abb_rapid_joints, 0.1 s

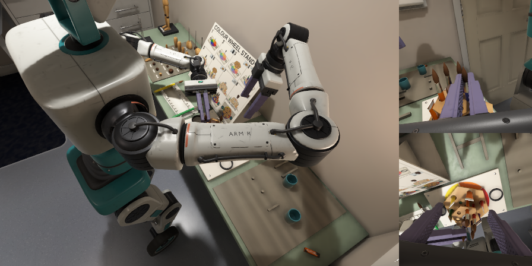R joints 96 44 -90 91 -70 95 88, 453 -195 237, -20 17 -97, -64 -77 0, 90. L joints 53 22 -76 79 -43 66 -93, 339 -109 161, -51 -83 -21, -85 53 0, 10. Torso joints 373. Base. Camera -13 -482 787, 38 44 -82, 77 -63 2
T_ROB_R: MoveAbsJ [96.3,44.1,-90.1,90.7,-70.2,94.9,87.9], vmax, fine, tool0;
T_ROB_R: g_MoveTo 90.2;
T_ROB_L: MoveAbsJ [53.1,21.9,-75.9,79.2,-43.1,65.7,-92.6], vmax, fine, tool0;
T_ROB_L: g_MoveTo 10.3;
Set_torso [372.9];
Set_base [0.0,0.0,0.0];

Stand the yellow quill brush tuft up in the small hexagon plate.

T_ROB_L: g_MoveTo 25.3;
